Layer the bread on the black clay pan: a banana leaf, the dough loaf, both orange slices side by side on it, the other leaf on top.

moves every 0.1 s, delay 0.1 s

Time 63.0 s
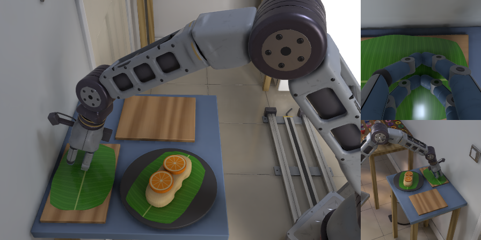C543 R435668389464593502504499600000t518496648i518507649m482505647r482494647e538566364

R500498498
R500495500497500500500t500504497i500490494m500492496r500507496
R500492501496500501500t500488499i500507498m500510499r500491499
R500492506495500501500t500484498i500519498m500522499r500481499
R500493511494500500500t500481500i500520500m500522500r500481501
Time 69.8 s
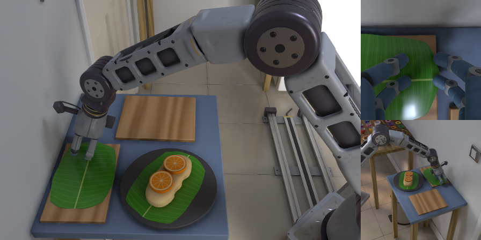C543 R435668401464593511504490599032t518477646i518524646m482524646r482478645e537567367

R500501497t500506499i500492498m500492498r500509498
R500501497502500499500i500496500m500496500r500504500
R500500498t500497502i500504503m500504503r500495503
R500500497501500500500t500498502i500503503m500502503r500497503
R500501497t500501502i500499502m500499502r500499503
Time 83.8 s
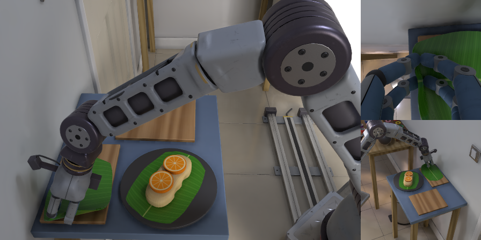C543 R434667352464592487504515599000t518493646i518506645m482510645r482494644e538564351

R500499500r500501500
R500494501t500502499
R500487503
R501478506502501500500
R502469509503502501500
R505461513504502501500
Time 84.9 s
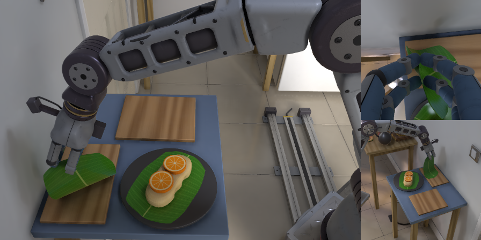C543 R439636365461592498510506599000t518493646i518506646m482511645r482494645e552555352

R517456525504503501500
R520458526504503501500
R526464527504503501500
R532470529504503501500
R538478529505503501500
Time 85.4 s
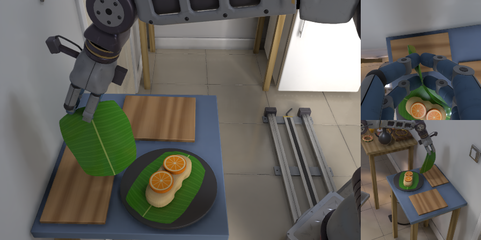C543 R451613379459591507515499599000t518493646i518506646m482511645r482494645e566549353

R542486528505503501500
R545493527504503501500
R547499526504503501500
R547502525504503501500
R546504523504503501500
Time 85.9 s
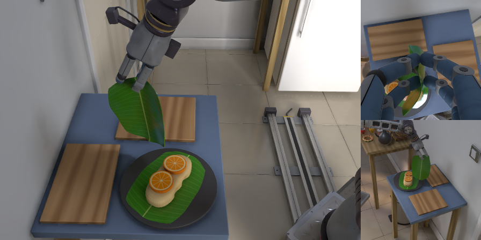C543 R475608394458589517521492597000t518493646i518506646m482511645r482494645e587543350

R542504521504503501500
R536504518504503500500
R527504513504503500500
R519503509504502501500
R510501505
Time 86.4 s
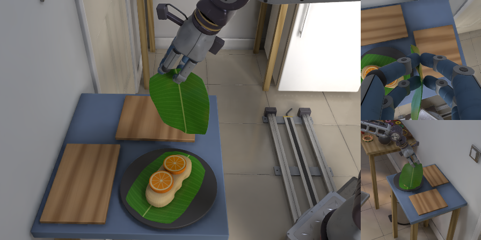C543 R495611404457587525526485595000t518493646i518506646m482511645r482494645e603542344

hold
hold
hold
hold
hold
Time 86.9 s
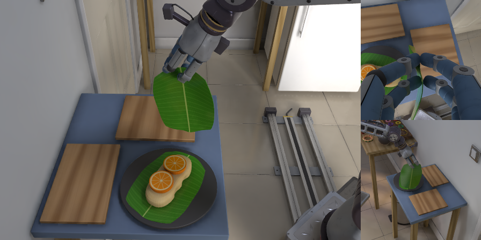C543 R496611405456586526526484595000t518493646i518506646m482511645r482494645e605542343

hold
hold
R499508497499500499500
R498516493498500499500
R497523488497501499500
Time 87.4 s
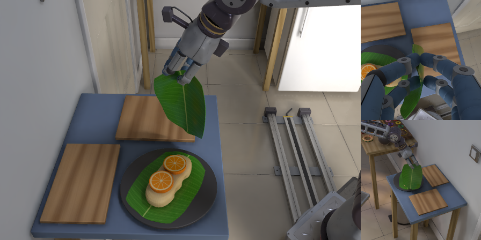C543 R496613404457587525526485595000t518493646i518506646m482511645r482494645e604542343

R495525483497501499500
R493524476497500498500
R492521470497500498500
R491521467497500499500
R491522468497500499500
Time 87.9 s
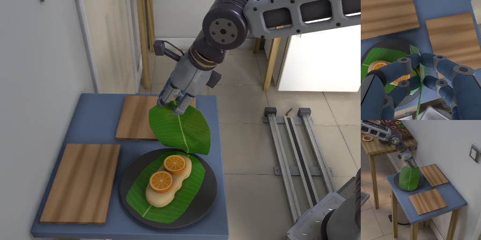C543 R493624393460589522527489596000t518493646i518506646m482511645r482494645e602542345

R491524470496500498500
R492526471496500498500
R492527471497500499500
R492527472497500499500
R492527473497500498500
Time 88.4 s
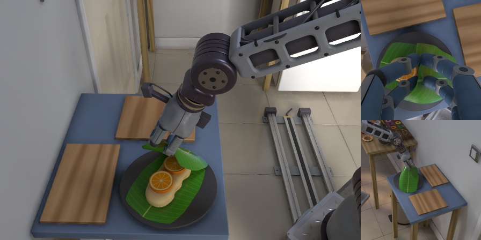C543 R488638377462591517527494596000t518493646i518506646m482511645r482494645e596542346

R493527473496500498500
R493524474496500499500
R493520477497501499500
R495516481497500499500
R496512485498500499500
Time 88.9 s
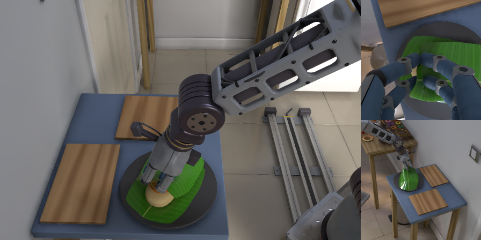C543 R484652362465593512528498596000t518493646i518506646m482511645r482494645e586544346

R498506492499500499500
R499502497
hold
hold
hold
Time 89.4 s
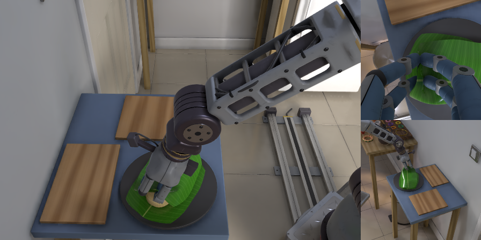C543 R483655358466594510527500596000t518493646i518506646m482511645r482494645e583544346

Rt500501499i500499499r500499500
R500499500500500501500t500495500i500505500m500504501r500494501
R500498500t500489501i500511501m500508502r500488502
R500497500t500488501i500513501m500509501r500488501
R500497500m500506501r500491501
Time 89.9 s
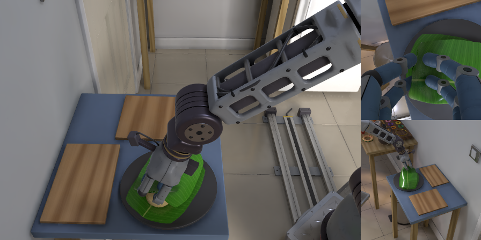C543 R483654358465593510527500596012t518485646i518513646m482515646r482486646e583544346

R500497500t500497500
R500498500
R500499500
hold
hold
